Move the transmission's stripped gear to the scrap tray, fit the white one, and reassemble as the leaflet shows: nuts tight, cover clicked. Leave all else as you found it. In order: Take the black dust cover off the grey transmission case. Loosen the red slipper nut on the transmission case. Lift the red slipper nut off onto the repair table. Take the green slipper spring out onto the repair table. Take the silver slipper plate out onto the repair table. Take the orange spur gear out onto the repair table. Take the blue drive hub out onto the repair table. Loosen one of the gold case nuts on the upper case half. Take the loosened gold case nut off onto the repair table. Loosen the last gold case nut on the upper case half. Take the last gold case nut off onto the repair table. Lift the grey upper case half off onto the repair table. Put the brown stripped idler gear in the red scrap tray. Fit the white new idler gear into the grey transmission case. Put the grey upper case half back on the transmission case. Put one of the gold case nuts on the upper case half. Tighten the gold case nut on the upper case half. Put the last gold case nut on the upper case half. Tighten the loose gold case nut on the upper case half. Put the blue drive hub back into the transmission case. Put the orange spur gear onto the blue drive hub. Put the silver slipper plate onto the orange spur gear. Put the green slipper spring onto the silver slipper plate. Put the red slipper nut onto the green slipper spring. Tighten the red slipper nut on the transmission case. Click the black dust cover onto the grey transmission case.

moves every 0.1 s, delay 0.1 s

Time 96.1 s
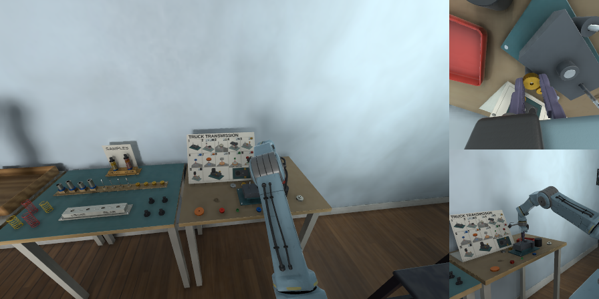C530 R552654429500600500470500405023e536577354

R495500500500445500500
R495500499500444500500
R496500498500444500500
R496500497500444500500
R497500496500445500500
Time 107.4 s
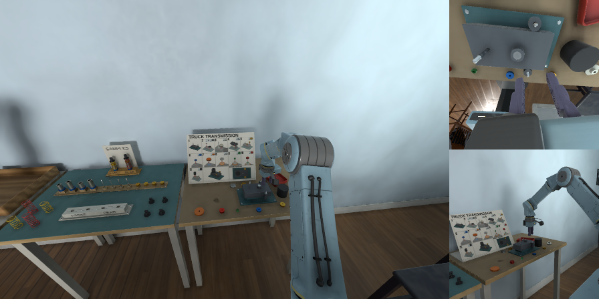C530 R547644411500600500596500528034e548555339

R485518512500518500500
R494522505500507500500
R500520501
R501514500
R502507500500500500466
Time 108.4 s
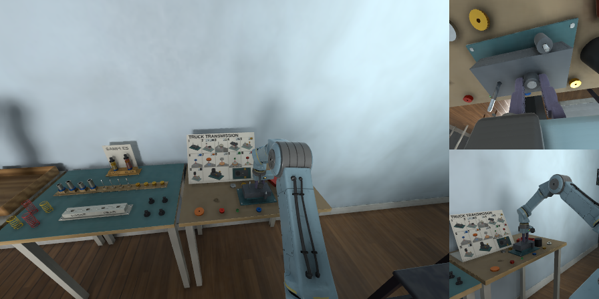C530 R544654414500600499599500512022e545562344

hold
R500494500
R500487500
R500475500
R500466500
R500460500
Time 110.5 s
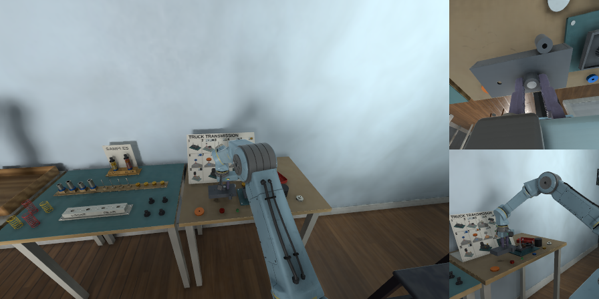C530 R496656408500600499599500512022e519564342

R501518500
R501511500
R500505500
R500503500
R500502500
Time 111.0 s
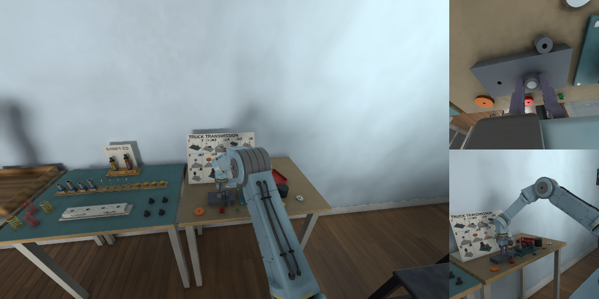C530 R496663408500600500599500512022e518567344

hold
hold
R500502500500500500510
R500501500500500500507
hold
hold
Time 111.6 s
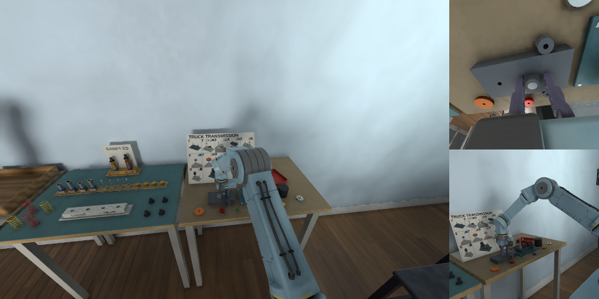C530 R496664408500600500599500512030e518567344

R499496500500500500504
R497490500
R498480500500499500500
R502469499500497500500e509485491
R512460500500488500500
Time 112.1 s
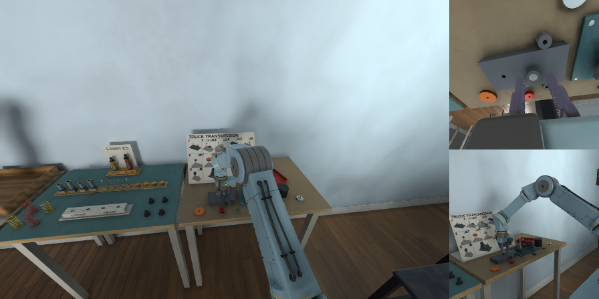C530 R496655407500600500599500514034e520563342

R526456501500474500500
R537461501500463501492
R543471501500458501500
R545481501500457500500
R544489502500457500500
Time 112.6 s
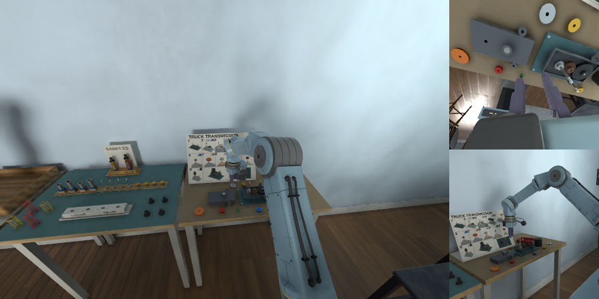C530 R515637408500600500569500572026e537553337

R545495503500456500500
R546506504500456500500
R545519505500456500500
R536532505500464500500
R524541503500477500500
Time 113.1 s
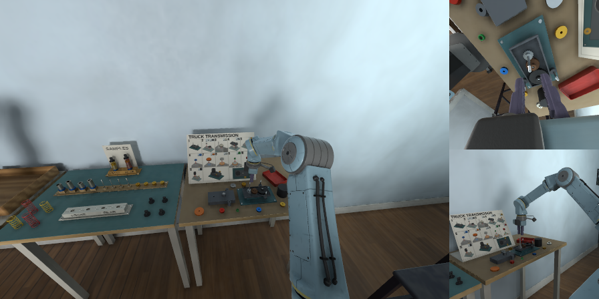C530 R538643410500600499499501600026e554557339

R512540502500488500500
R505533501
R500521500
R499513501501500500474
R500506502
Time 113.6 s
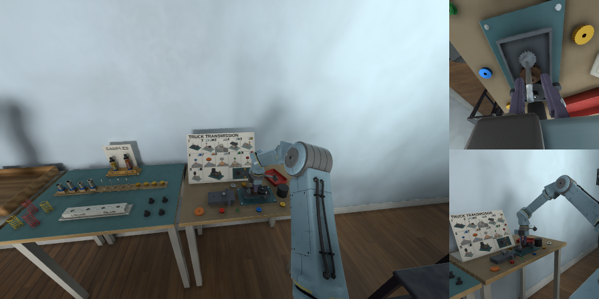C530 R541658411500600500488500599022e558564344

R500503502500500500500
R500501501
hold
hold
R500494500
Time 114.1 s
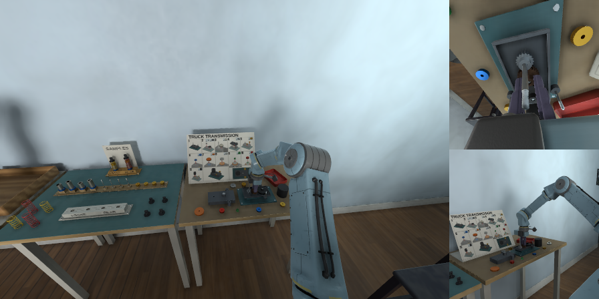C530 R541659412500600500488500599015e557564345

R500486500
R500473500
R503466502500501500500
R512469510501503500500
R523479519502506500500
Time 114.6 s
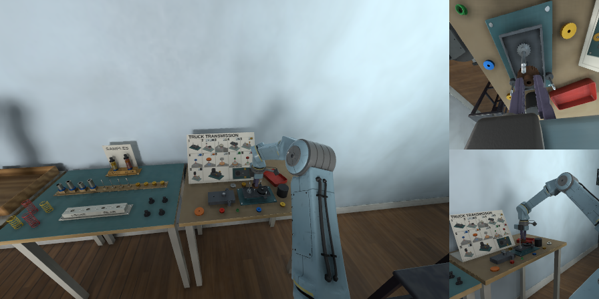C530 R544646414500600501490499599015e558559341

R536492529503509500500
R544503536503510499500
R548512540503511499500
R547517539504511500500
R543520535505511500500
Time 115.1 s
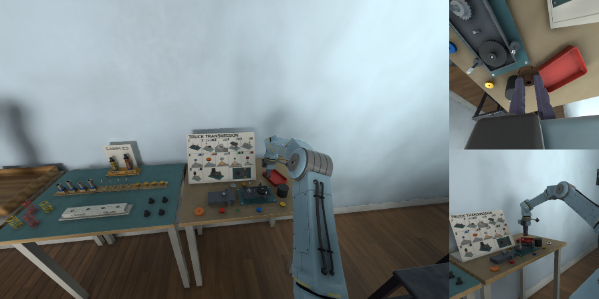C530 R568648434501600507511493599015e564575351

R538522531504509500500
R526519522503506500500
R516517514502504500500
R507510506
R502505502
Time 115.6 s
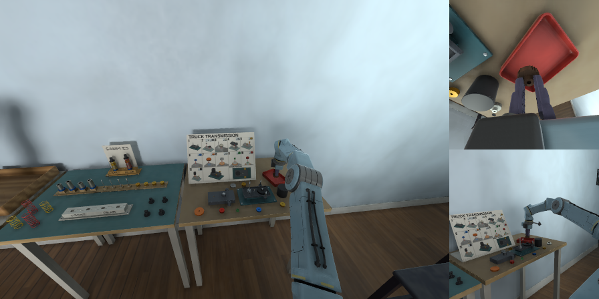C530 R578656443501599510519490598015e567593357

R500502500
hold
hold
hold
R499504498
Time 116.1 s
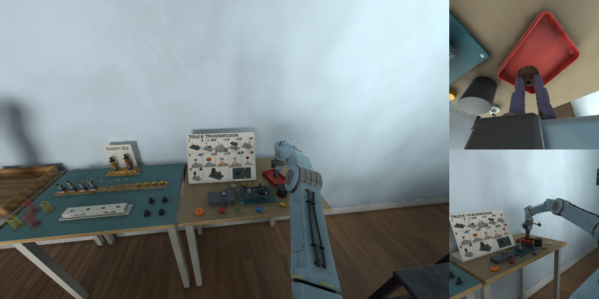C530 R578657443501599510519490598015e567593358

R498509496
R498514496
R499516498
R500514500
R500509500
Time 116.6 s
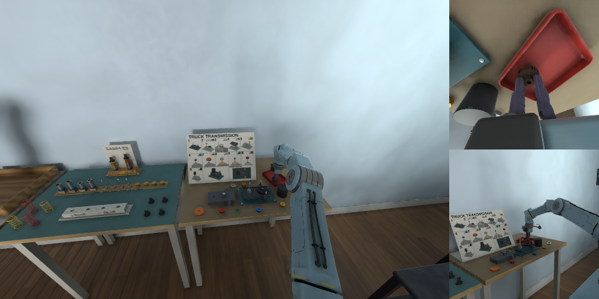C530 R578664441501599510519490598015e568594357

R500504500
R500502500
hold
hold
R500500500500500500510
R500500500500500500507
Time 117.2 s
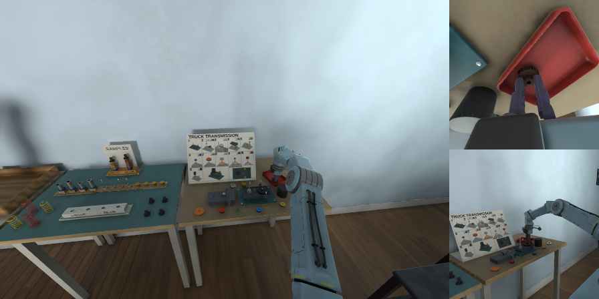C530 R578665441501599510519490598015e568594358

hold
R500499500
R500498500500500500504
R500493498
R500487496
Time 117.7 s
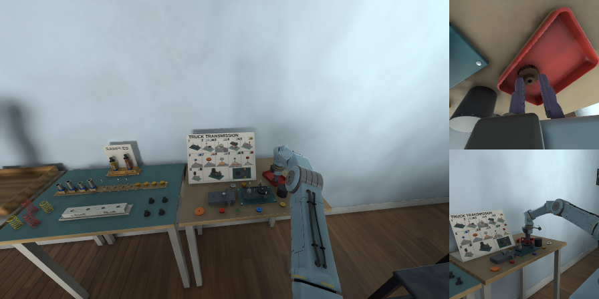C530 R578664441501599510519490598025e568593357

R503477492
R509472486498499500500
R520475472497496500500
R530484459496495500500
R535494450496494500500
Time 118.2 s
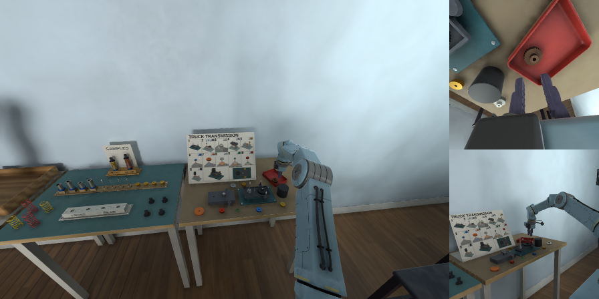C530 R586652429501600507514493599026e574577349

R536503449496493500500
R533510453496494501500e529481473
R529515459496495501500
R520517473497497500500
R511516485498498500500
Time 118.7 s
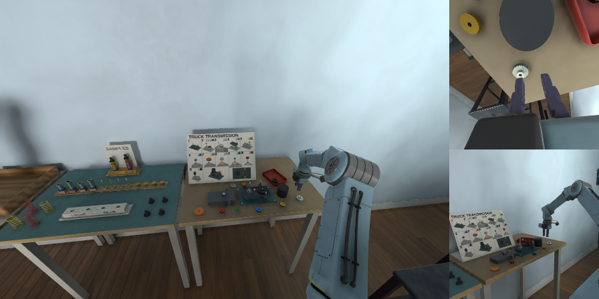C530 R601657408500600501505499600026e587568336

R504511493
R502505498
R500502500
hold
hold
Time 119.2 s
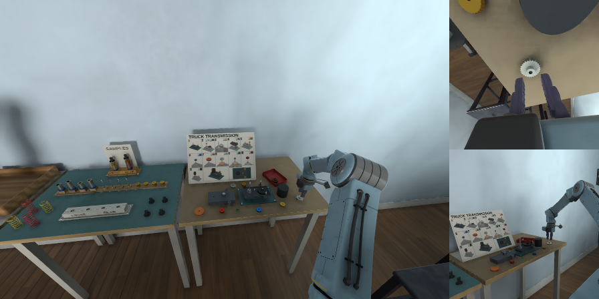C530 R603661405500600500504500600026e589569336

hold
R499503500
R499506500
R500509500
R500511501
R500511501
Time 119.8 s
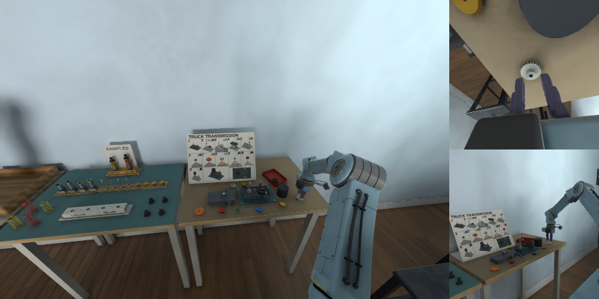C530 R603664405500600500504500600026e589570337

R500508502500500500474
R500504502
R500502502
hold
hold
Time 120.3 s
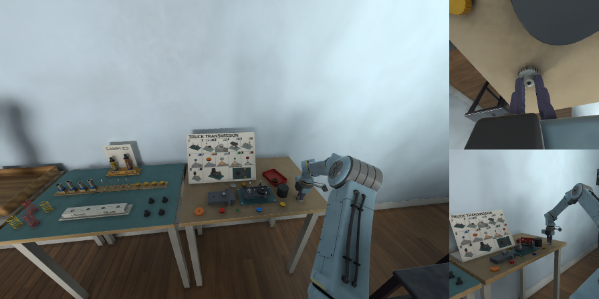C530 R603667406500600500504500600015e589572338

hold
hold
hold
R500495500
R499488501
R495476501
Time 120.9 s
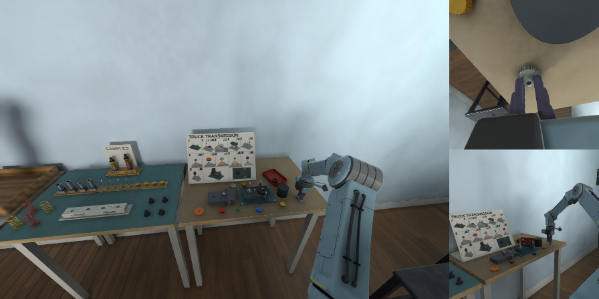C530 R603664406500600500504500600014e589571338

R489467501500499500500
R476463502500498500500
R462466504500497500500
R452474506500496500500
R447481506500496500500
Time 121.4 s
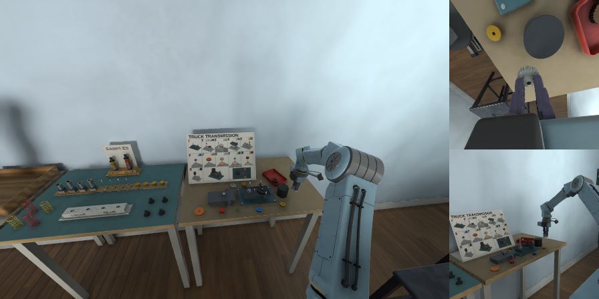C530 R587647408500600500499500600014e579560335

R444490506500496500500
R442495505500496500500
R443500506499496500500
R445504506500496500500
R448509506500496501500
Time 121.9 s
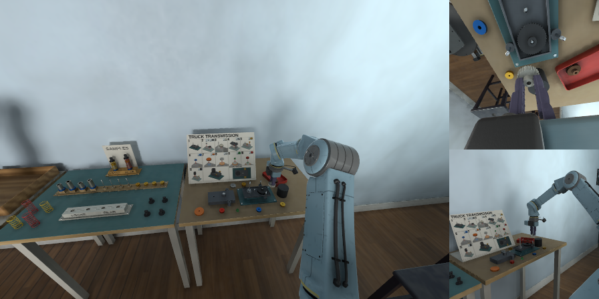C530 R557645411501600500492500600014e564558338

R455511504500497501500
R467512503500498500500
R479512502
R491510501500499500500
R498507501
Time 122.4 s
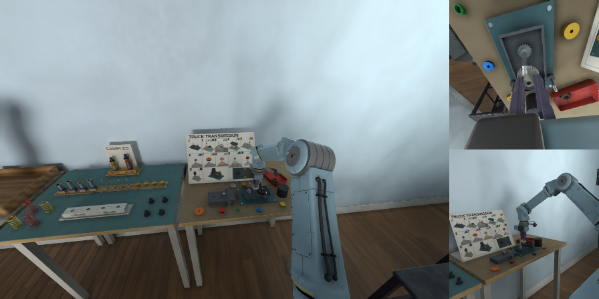C530 R541651412500600500488500599014e557561342

R500504500
R501503500
hold
R500501500
hold
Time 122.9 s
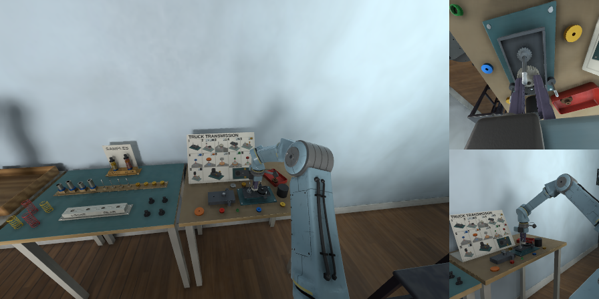C530 R541653412500600500488500599014e557562343

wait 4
R501501500
R502502500
R502502500
R501502500
R500502500
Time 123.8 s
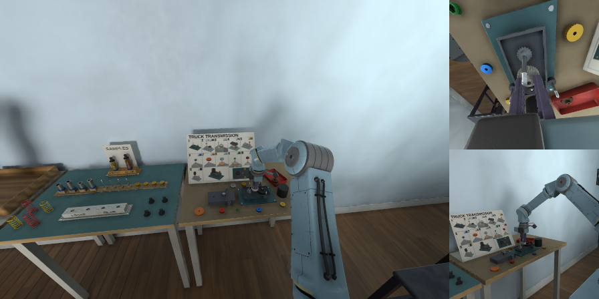C530 R542653412500600500488500599014e557562343

R500503500
R500503500
R500503500
hold
hold
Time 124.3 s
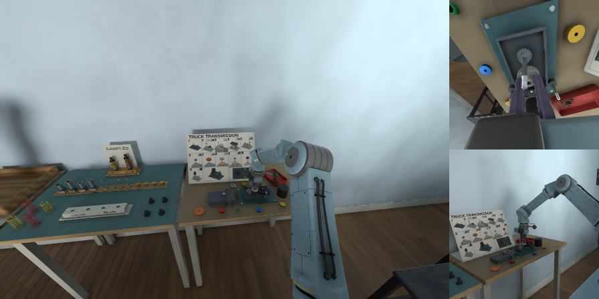C530 R542655412500600500488500599014e557563344

hold
R501505500
R501509500
R501510500
R501508500
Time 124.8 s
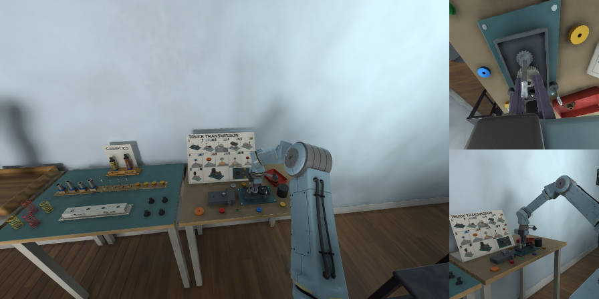C530 R542658412500600500488500599014e558564345

R501506500
hold
R501502500
hold
hold
R501500500500500500510
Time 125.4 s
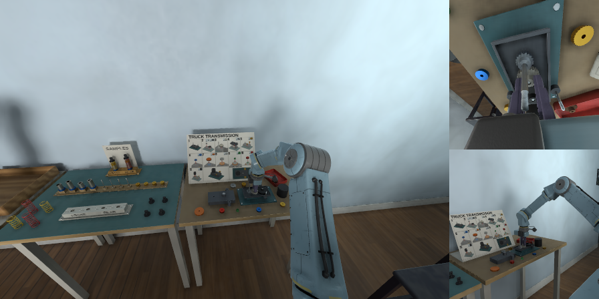C530 R542659412500600500488500599014e558565345

R501500500500500500507
hold
hold
R499499499500500500504
R500494498
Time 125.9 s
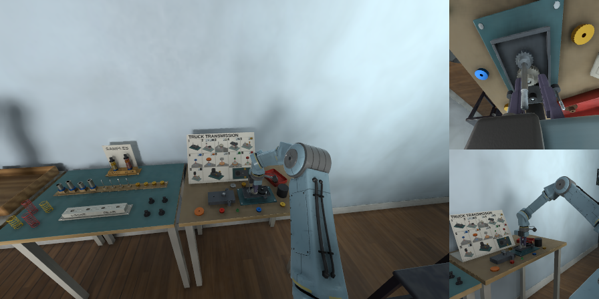C530 R542659412500600500488500599022e558564345

R500487497
R500476497
R498466498500502500508
R491461499500509500500
R481464498500517500500
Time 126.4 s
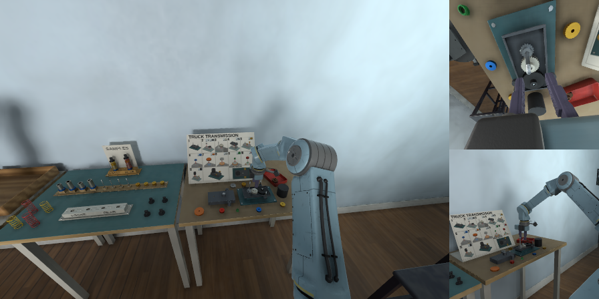C530 R540645411500600500494500600034e556557340

R469475496500529500500
R458488495500540500500
R454501496499543500500
R454509496499543500500
R456516497500543500500
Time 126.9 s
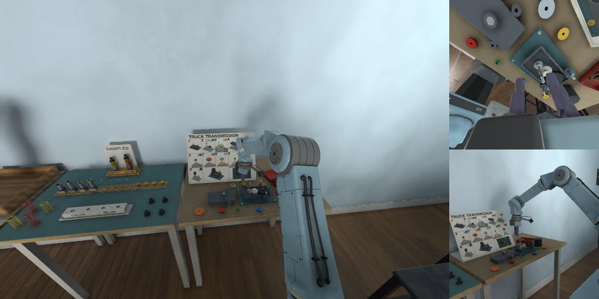C530 R519640408500600500558500581034e540554338

R454521498500544500500
R457524499500542500500e467514508
R463524500500537499500e471515508
R471522500500530500500e475515507
R479518500500520500500
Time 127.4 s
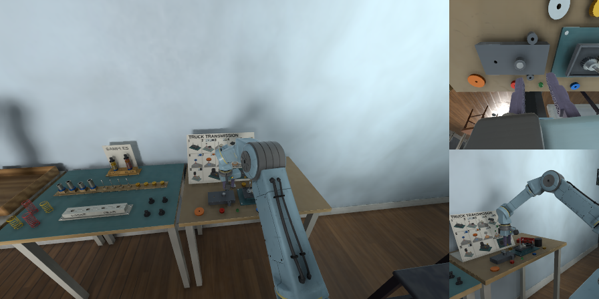C530 R498652408500600500597500523034e523561341

R489513500500511500500
R496508500500505500500
R499504500
R500501500
hold
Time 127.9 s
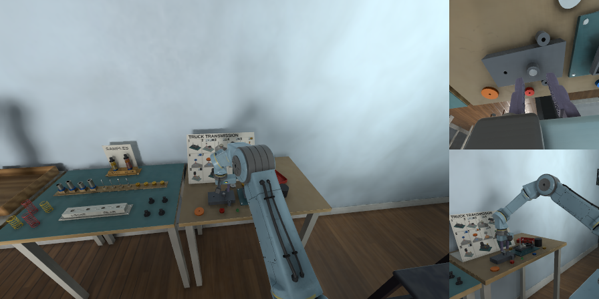C530 R495656408500600500599500512034e520563342

hold
R500503500
R500507500
R500512500
R501515500
R501514500
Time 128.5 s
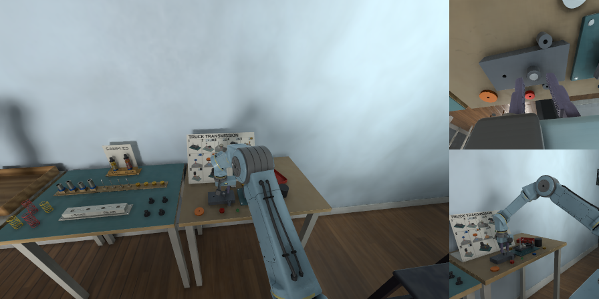C530 R495661408500600500599500512034e519565343

R502509500500500500466
R502504500
R502502500
hold
hold
